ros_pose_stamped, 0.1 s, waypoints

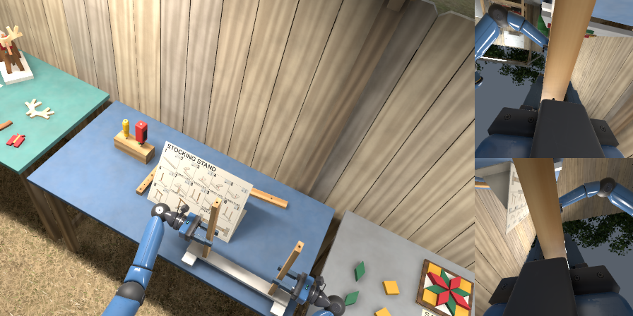R 582 -253 203, 22 98 0, -98 22 -1, 42. L 643 20 205, -16 -99 -1, 99 -16 1, 42. Base. Camera -49 -55 1544, 64 5 -77, 25 -96 15
right_pose: {position: {x: 0.5817, y: -0.2532, z: 0.2030}, orientation: {x: -0.445, y: 0.549, z: 0.438, w: 0.556}}
right_gripper: {position: 0.0419}
left_pose: {position: {x: 0.6427, y: 0.0198, z: 0.2052}, orientation: {x: 0.544, y: 0.457, z: -0.534, w: 0.459}}
left_gripper: {position: 0.0419}
base: {forward: 0.0000, left: 0.0000, turn_left: 0.000}

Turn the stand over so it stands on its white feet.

right_pose: {position: {x: 0.5817, y: -0.2532, z: 0.1930}, orientation: {x: -0.441, y: 0.554, z: 0.438, w: 0.554}}
right_gripper: {position: 0.0320}
left_pose: {position: {x: 0.6427, y: 0.0198, z: 0.1932}, orientation: {x: 0.544, y: 0.455, z: -0.533, w: 0.462}}
left_gripper: {position: 0.0321}
base: {forward: 0.0000, left: -0.0002, turn_left: 0.000}
